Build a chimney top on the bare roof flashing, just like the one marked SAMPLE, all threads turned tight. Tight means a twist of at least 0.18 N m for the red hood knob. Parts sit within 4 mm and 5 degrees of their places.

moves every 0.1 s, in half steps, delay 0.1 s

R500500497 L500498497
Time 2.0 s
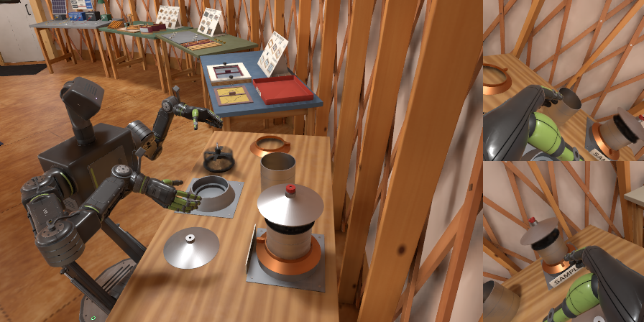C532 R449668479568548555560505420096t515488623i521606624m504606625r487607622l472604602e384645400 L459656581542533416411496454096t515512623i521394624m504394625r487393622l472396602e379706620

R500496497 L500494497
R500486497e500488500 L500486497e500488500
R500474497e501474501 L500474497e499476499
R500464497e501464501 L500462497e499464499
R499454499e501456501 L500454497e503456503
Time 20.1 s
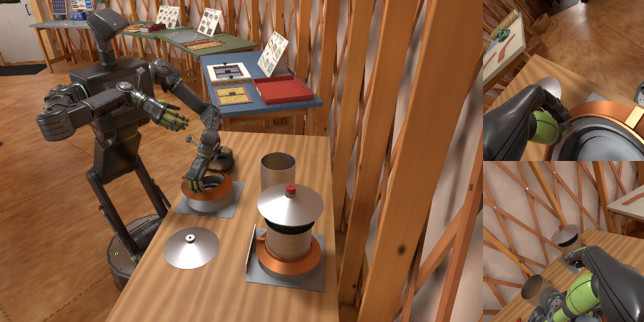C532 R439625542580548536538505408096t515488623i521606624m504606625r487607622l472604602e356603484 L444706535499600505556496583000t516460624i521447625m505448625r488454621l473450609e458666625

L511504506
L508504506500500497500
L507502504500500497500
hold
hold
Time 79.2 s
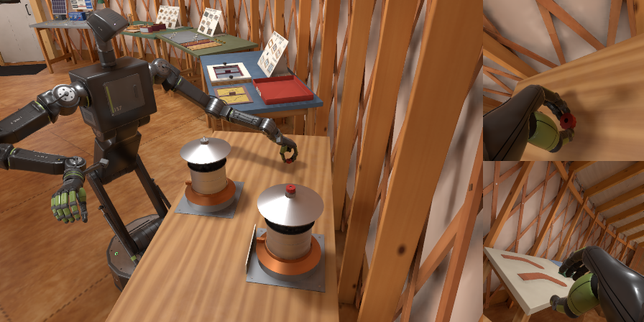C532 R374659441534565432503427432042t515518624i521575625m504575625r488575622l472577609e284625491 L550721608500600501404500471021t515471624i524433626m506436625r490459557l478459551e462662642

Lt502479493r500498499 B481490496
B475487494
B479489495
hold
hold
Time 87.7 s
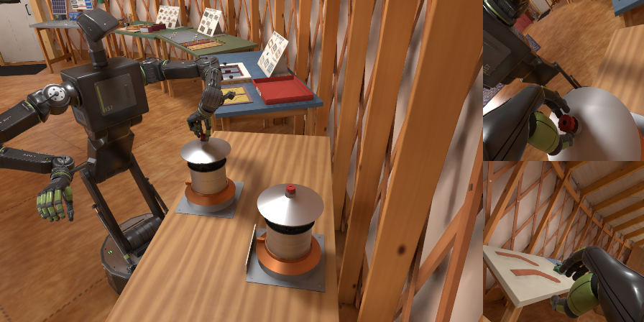C532 R362659444533565431502427432042t515518624i521575625m504575625r488575622l472577609e272625495 L456655555500600500567500426036t514479624i524427625m506428625r490458558l478459553e463601607

Lt501500500r500501503l501500502
L501498501500468500500r500500502l500500502e503486511
L503496503499424501500r500500502e515482539
L506494503499398501500r500500502l500500502
L504494504499392501500r500500502
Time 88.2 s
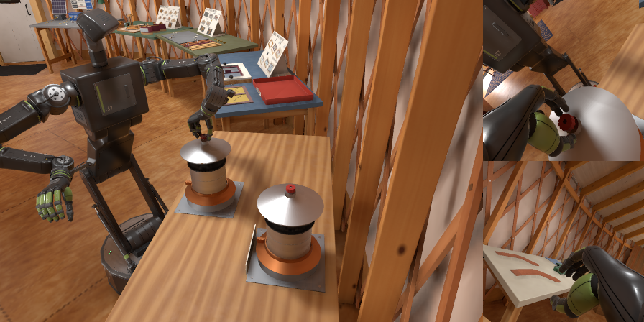C532 R362660443533565431502427432042t515518624i521575625m504575625r488575622l472577609e272625495 L456655554500600500584500446038t515480624i524427625m506427625r490460563l478460556e465599610

L503494506499388501500r500500502l501500502
L501492504499390501500r500500502e518492599
L501492504499390501500e509482599
L500494503499390501500l500500501e502482598
L498496504497396500500
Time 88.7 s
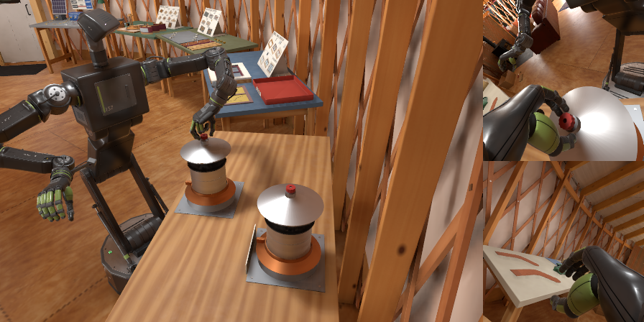C532 R362659444533565431502427432042t515518624i521575625m504575625r488575622l472577609e272625495 L457654555500600501585499553038t515480624i524427625m506427625r490460566l479461559e470597640

L498496504497406500500
L498496504499414501500e486460549
L499496501499426501500
L497496500499434501500
L497498503499440501500
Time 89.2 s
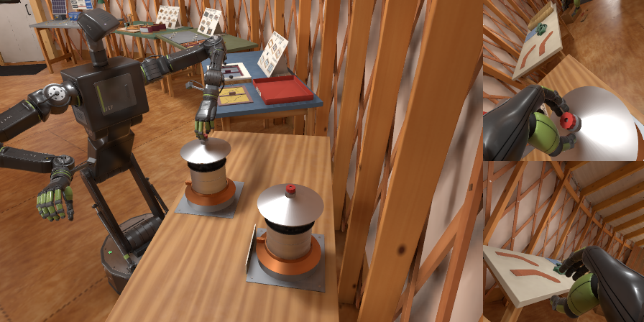C532 R362659444533565431502427432042t515518624i521575625m504575625r488575622l472577609e272625495 L457653555500600501520499598038t515480624i524427625m506427625r490460566l478461559e466587652

L496498504499440501500e492476500
L496498504500436500500e500498494
L499498501500434500500
L500498500499432501500
L500498500499422501500
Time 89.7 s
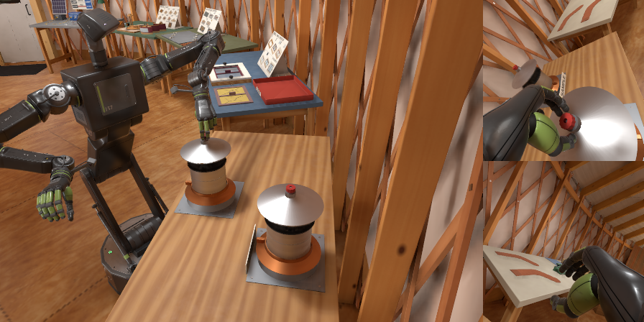C532 R362659444533565431502427432042t515518624i521575625m504575625r488575622l472577609e272625495 L456654555500600500463500593038t515480624i524427625m506427625r490460566l478461559e466584649

L499498501500412500500
L497498500500402500500e487466408
L497500500500394503500
L497498500500390503500e473478388
L496500501501390501500
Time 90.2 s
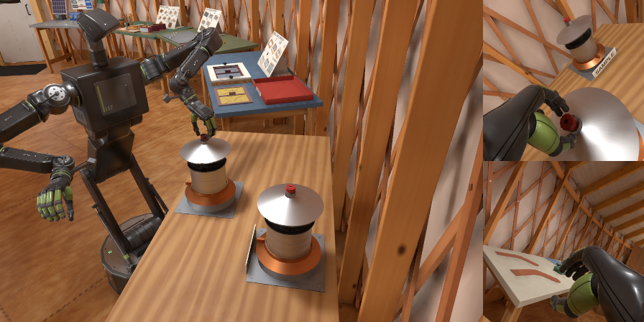C532 R362659444533565431502427432042t515518624i521575625m504575625r488575622l472577609e272625495 L456653555499600499404500530038t515480624i524427625m506427625r490460566l478461559e462577625

L499500501501390501500e470498402
L499500501501388501500t500497500i500502500m501503500
L499498501501390501500t500495500i500504500m501505500
L498500504501396501500e473508440
L500500503500428500500t500496500i500504500m500505500e474492461
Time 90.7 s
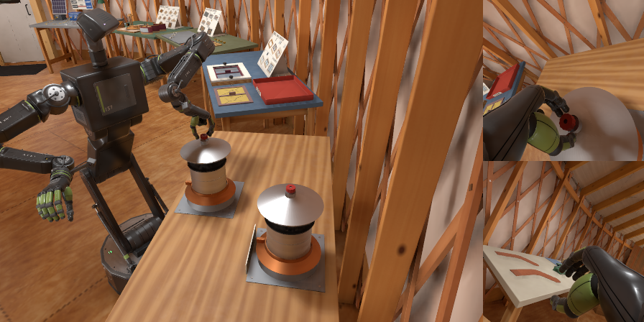C532 R362659443533565431502427432042t515518624i521575625m504575625r488575622l472577609e272625495 L456653554500600500419500441034t515478624i524429625m507429625r490460566l478461559e457579607

L499496501499472499500t500496500i500504500m500505500
Lm499500500
L500498503499500501500t500496500i500499500m500499500
Lt500498499i500501500m500503499
L500500503500504500500t501487496i499507498m500509497r500500498l501500499
